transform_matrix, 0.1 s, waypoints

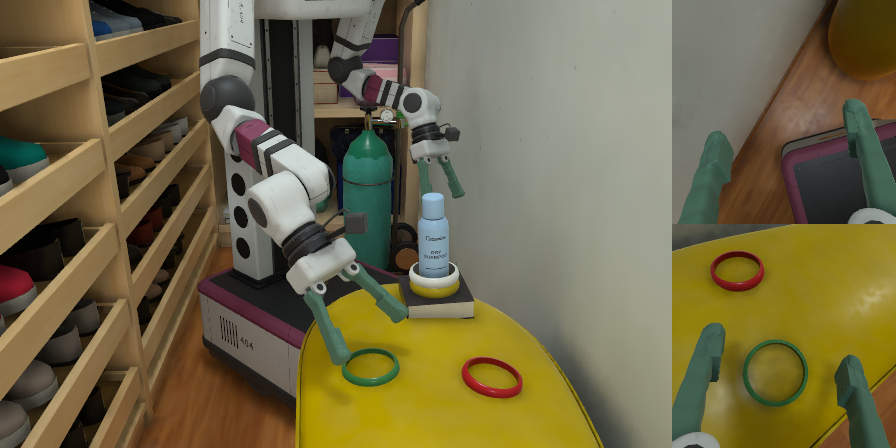R 534 -385 508, 75 5 -65, 2 -100 -6, 100. L 279 158 490, 47 -13 -88, -3 -99 13, 100. Camera 934 -863 906, -64 67 -37, 72 69 -1
right matrix: 0.656 0.023 0.754 0.534 -0.026 -0.998 0.054 -0.385 0.754 -0.055 -0.654 0.508; gripper: 0.100
left matrix: 0.884 -0.034 0.467 0.279 0.029 -0.991 -0.128 0.158 0.467 0.126 -0.875 0.490; gripper: 0.100

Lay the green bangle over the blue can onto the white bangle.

right matrix: 0.656 0.023 0.754 0.534 -0.026 -0.998 0.053 -0.385 0.754 -0.054 -0.655 0.500
left matrix: 0.884 -0.034 0.467 0.279 0.029 -0.991 -0.127 0.158 0.467 0.126 -0.875 0.483
